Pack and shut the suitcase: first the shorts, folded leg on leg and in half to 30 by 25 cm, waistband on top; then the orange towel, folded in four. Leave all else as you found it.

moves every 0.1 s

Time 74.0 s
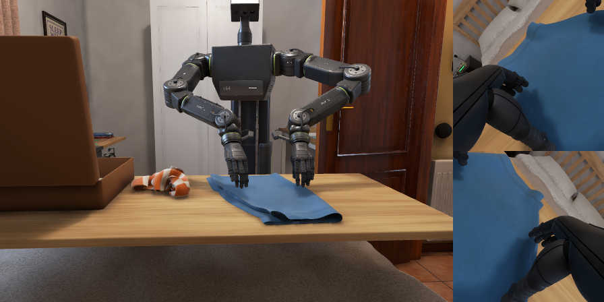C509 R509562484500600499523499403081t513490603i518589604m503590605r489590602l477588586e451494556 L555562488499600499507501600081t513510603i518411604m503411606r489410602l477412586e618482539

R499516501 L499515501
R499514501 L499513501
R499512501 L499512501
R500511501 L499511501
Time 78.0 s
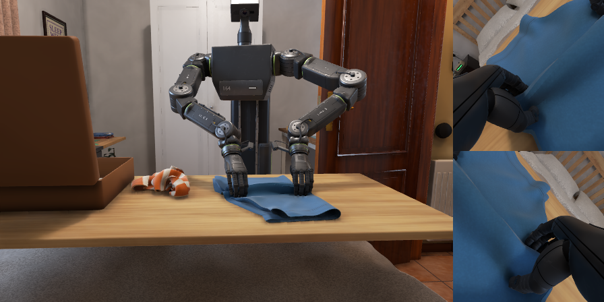C509 R509570484500600499523499403055t512507605i517575605m503575605r490574603l476574592e456499558 L554570488499600498507502600012t515462599i517439605m504436604r489430602l477429591e615488539

Rt501486499i500509499m500508500r500503499l501503499 Lt500498499i500513497m500512499r500514500l500514500
Rt501489499 Lt499507503i500508499m500508500r500515500l500514500
Ri500502500 Lt498509504i500504500m500504500r500511500l500510500
Rt500503501i500494501m500496501r500498500l500499500 Lt498509503i500501500m500501500r500504500l500504501
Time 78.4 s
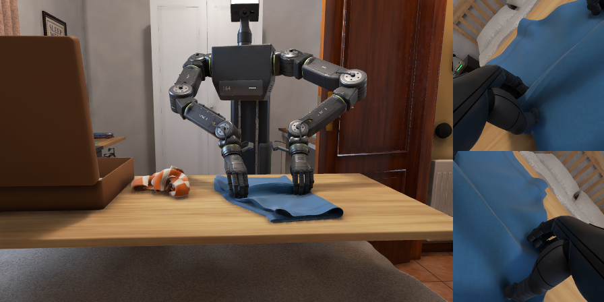C509 R509570484500600499523499403069t513498604i518581605m503579605r489575602l477576591e456499558 L554570487499600498507502600012t514468601i517445605m504444604r489445602l477444592e615488539

Rt500518500i500489501r500497500l500498500 Lt498514503i500494501m500493501r500493501l500496501
Rt502534497i500481501m500491500 Lt499521503i500486501m500486501r500488501l500486501
Rt503545490i500477498m500488499r500498500l499500500 Lt499522502i500484501m500485501r500485500l500485500
Rt503537489i500479497m500486498r500494500l499497499 Lt500520501i500484500m499486500r500489499l501489499
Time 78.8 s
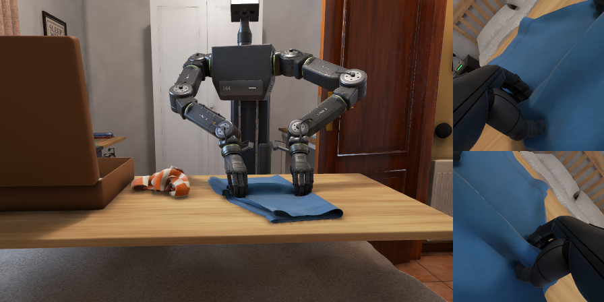C509 R509570484500600499523499403019t514534600i518562605m504568604r490572602l478571593e456499558 L555570488499600498507502600042t513486604i517432606m504431605r489432603l476430593e615488539

Rt502518493i500483496m500486498r500489500l499492499 Lt500517500i501488499m499490500r500492499l501495499
Rt500499501i500490498m500490500r500485500l500487499 Lt500514499i501492499m499493500l500496499
Rt499492504i500494499m500494500r500488500l500489499 Lt500511499
Rt498492504i500496500m500496501r500492500l500492500 Lt500508499
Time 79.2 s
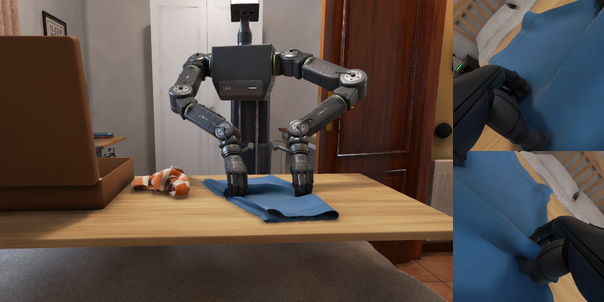C509 R510571484501600498523498403010t514534600i518556604m504558604r489557602l477558592e456499558 L555570488499600499507501600063t512499604i518423605m503424605r489427602l477425592e615488539

Rt498493503r500495500l500495500 Lt500494501i500504501m500501501r500504500l500503500
Rt499494502i500499500r500496500 Lt501479500i499511501m500505501l500504500
Rr500496500l500498500 Lt502465496i499519500m500509500
Rt499496501 Lt503460491i499521498m501510499
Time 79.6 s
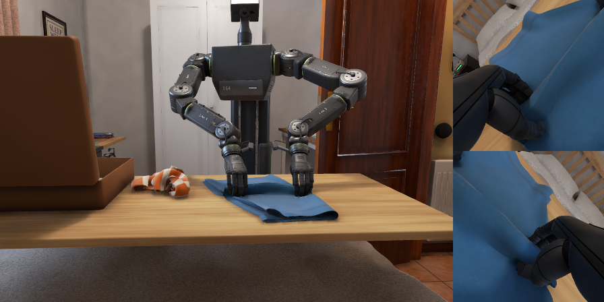C509 R510570484501600498523498403014t513529602i518555604m504556605r489553602l477554592e456499558 L555570488499600499507501600043t513485604i517431606m503429605r489430602l477429592e615488539

Rt499496502i500500501l500499500 Lt502472492i500517497m500511499r500505500l500505500
Rt499494502i500501501m500501501r500501500l500501500 Lt501489496i500510498m500506499l500504500
Rt499489502i500507501m500507501r500508500l500508501 Lt499510503i500501500m500499500r500501500l500501500
Rt499482502i500513501m500512501r500516500l500516501 Lt498525506i500492501m500493501r500496500l500497500
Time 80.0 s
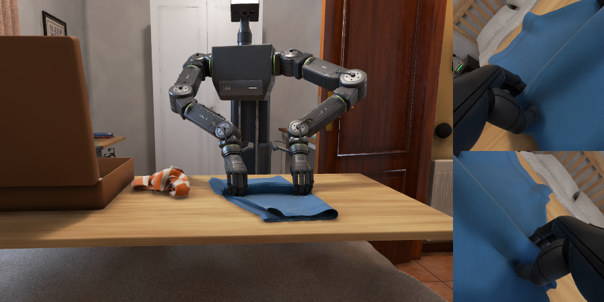C509 R510570484501600498523498403020t513525604i518558605m504559605r489557602l477558593e456499558 L554570488499600498507502600017t514467600i517439605m503437604r489434602l477432592e615488539

Rt500481501i500515500m500513500r500513500l500514500 Lt498528505i500490501m500492501r500495500l501497500
Rt500482500i500513500m500512500r500511500l500511499 Lt499525502i500489500m500492501l501497500
Rt500484499i500509499m500509500 Lt499520500i500491500m500494501l500497500
Rt500487499i500506499 Lt500516500i500494500
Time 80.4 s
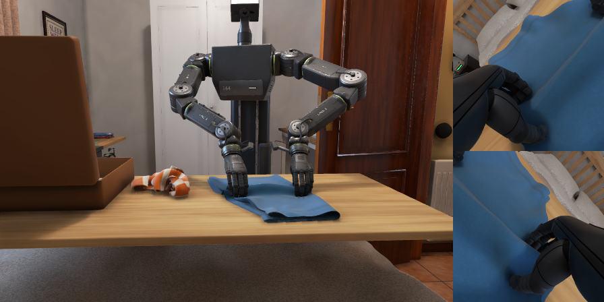C509 R509570484500600499523499403050t513509604i518572605m504572605r489570603l477572592e456499558 L555570488499600498507502600051t512493604i517428605m503429605r489429602l477428592e615488539

Rt500490499m499504500 Lt500512500
Rt500500501i500500501m500501501r500496500l500496500 Lt500501500i501500500m500499500r500504500l500504500
Rt501516500i500491500m500496500 Lt501481499i500508500m500504500l500505500
Rt502532495i500483499m500492499 Lt502465494i500517498m500508499
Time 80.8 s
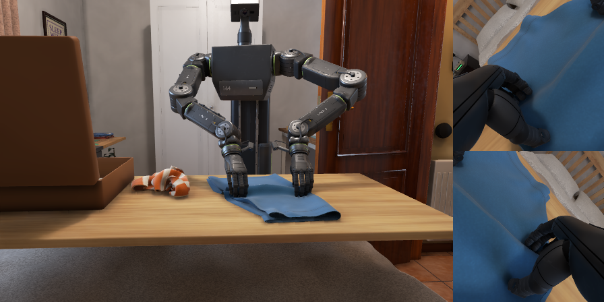C509 R509570484500600499523499403047t513511604i518569605m504571605r489567603l477569592e456499558 L555570488499600499507501600048t513491604i518431605m503430605r489433602l477432592e615488539

Rt504544487i499477496m500488498 Lt503455487i499523496m500512498r500502500
Ri499481496m500488498r500495500l500496500 Lt503466488i500520496m500513498r500506500l500505500
Rt501513496i500487498m500491500r500491500l500491500 Lt501488496m500510499r500510500l500510500
Rt499497503i500493500r500491500l500490500 Lt499504503i500509499m500507500r500511500l500511500
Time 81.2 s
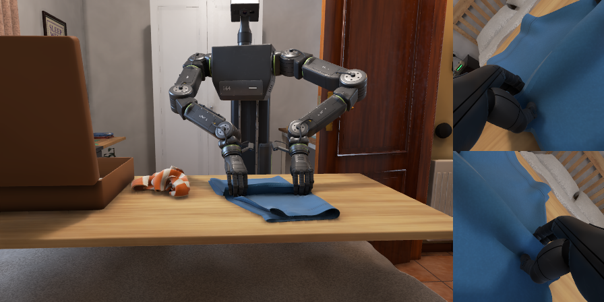C509 R510571484501600498523498403006t515539598i518556604m503560604r489561603l476562592e456499558 L554570487499600498507502600006t515460597i518443604m503441604r489440602l477439592e615488539

Rt499494504i500495500m500496501r500492500l500492499 Lt498508505i500506500m500505501r500508500l500508500
Rt499494503r500493499l500494499 Lt498508504i500505500r500506500l500505500
Rt499495502l500496500 Lt498506503i500503500r500504500l500503500
Rt499495502i500498500r500496499l500497500 Lt499504502r500503500l500503500
Rt499495502i500499501 Lt499504501i500501500
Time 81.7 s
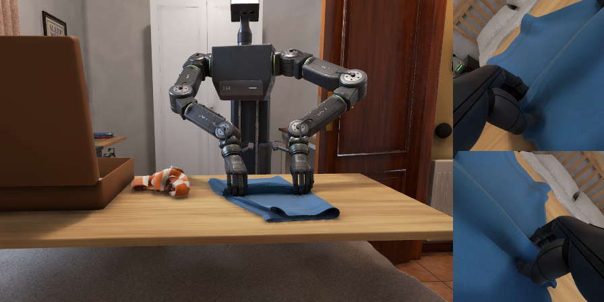C509 R510570484501600498523498403012t514531602i518554605m503557604r489553602l476554592e456499558 L554570487499600498507502600013t514470603i518445605m503444605r489448602l477447592e615488539

Rt499495502m500500501 Lt499504501r500502500
Rm500499501r500498500l501499500 Lt499504501
Rr500497500l501498500 Lt499504501
hold
Rm500499500 Lt499504501
Li500500501
Rm500499500
Rt500496501i500501500m500500501r500501500l499501500 Lt499505501i500499500m500499500r500499500l500499500
Rt500491501i500505500m500504500r500507500l499507501 Lt499508501i500495500m500495500r500493500l500493500
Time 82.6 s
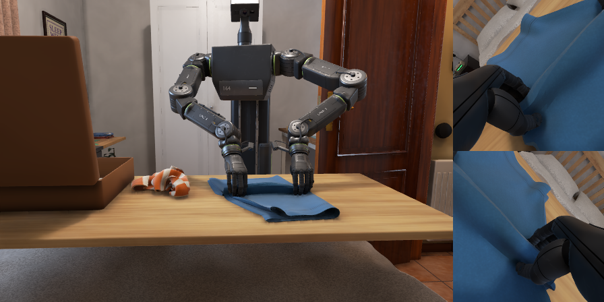C509 R510570484501600498523498403014t513529604i518554605m503556605r489551602l477552591e456499558 L554570488499600498507502600017t513474603i518445605m503444605r489449603l477448592e615488539

Rt499486501i500509500m500508500r500512500l499513501 Lt500511501i500491500m500492500r500488500l499487500
Rt499486501i500510500m500508500r501512500l500513500 Lt500511501i500491500m500492501r500488500l499487500
Rt500486501i500509500m500507501r500508500l501509499 Lt500511501i500491500m500493501l500492500
Rt500488500i500507500m500505500r500504500 Lt500510501i500493500m500495501l501497500
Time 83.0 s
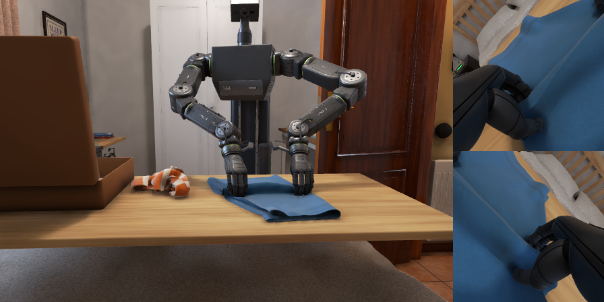C509 R510570484501600498523498403031t513519604i518563605m504563605r490564602l476566592e456499558 L555570488499600498507502600032t513481604i518437605m503437605r489436603l476434592e615488539

Rt500489500i500506500m500504500 Lt500510501m500495501
Rt500494500i500503500r500499500l500499500 Lt499505501m500497501r500501500
Rt500501500i500500501m500501500r500495500l500495500 Lt499500500i500499500m500499500r500504500l500505500
Rt501516498i500492499m500496500 Lt501485497i500507499m500504499
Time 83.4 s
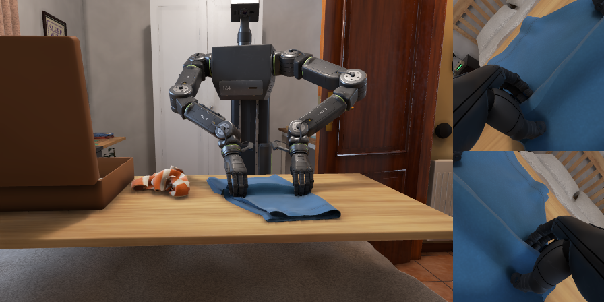C509 R509570484500600499523499403039t513514604i517566605m504566605r489563602l477565592e456499558 L555570488499600499507501600038t513485604i518433605m503435605r489436603l477434592e615488539

Rt503530492i500484497m500492499 Lt502471491i500515497m500508498
Rt504538484i500478494m500489497 Lt504461483i499521495m500511497
Rt504530485i499481494m500489497r500497500l500496500 Lt504470485i499519495m500511498r500503500l500503500
Rt502516493i499486496m500492499r500495500l500494500 Lt502484492i499515496r500504500l500504500
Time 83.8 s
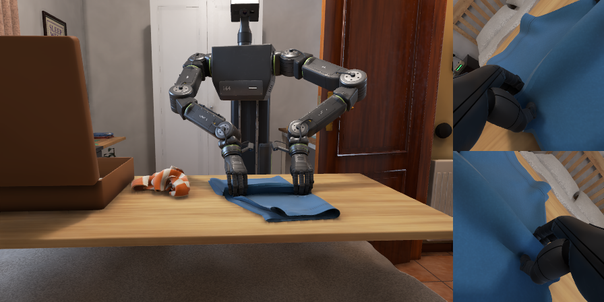C509 R510571484501600498523498403005t514539598i518556604m504558603r489559602l477561592e456499558 L554570487499600498507502600004t515459597i517443603m503441603r489440602l477439592e615488539

Rt501509497i499488497m500494500r500495500 Lt501492497i500513497r500505500l500505500
Rt500504500i500491499m500496501r500495500l500496500 Lt500497500i500510498m500506499r500505500l500504500
Rt501507498i500489498m500495500r500495500l500497500 Lt500494498i500512498m500507499l500503500
Rt500506498i500490498l500497500 Lr500503499l500502500
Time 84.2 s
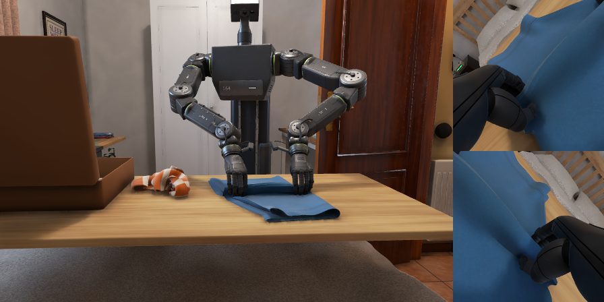C509 R510570484501600498523498403005t514537601i518555605m503555604r489554603l477555592e456499558 L554570488499600498507502600005t515461599i517444605m503443605r489445603l476444592e615488539

Rt502518490i499484494m500492497r500496499l500497500 Lt501482490i499517494m501510497r500503499l500502500
Rt502521488i499482493m500491497r500496499 Lt502479487i499519493m501511496l500502500
Rt503524486i499480492m500491497 Lt502478487i500520493r500502500
Rt503524486m501491497l500499500 Lm500511496r500502500
Rt504524485i500479492m501490497l500499500 Ll501502500
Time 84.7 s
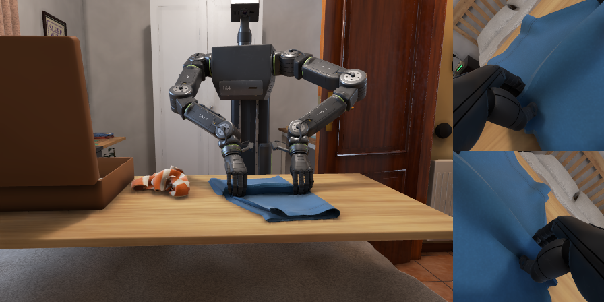C509 R510570484501600498524498403003t514538600i515555605m503554604r489553603l477552592e456499558 L554570488499600498507502600003t516460599i519444605m503444605r489447602l476446592e615488539

Rt504524485r501497500 Lt501478486i498521492m500512496r500503500
Rr501496500l500499500 Lt501478486
Rt504525485i503478492l500499500
Rm501490496l500499500 Li500522492m501512496l500501500
Rt504525484l500499500 Lt502478486
Rt504526484i502477491m500489496r500496499l500499500 Lr501502499
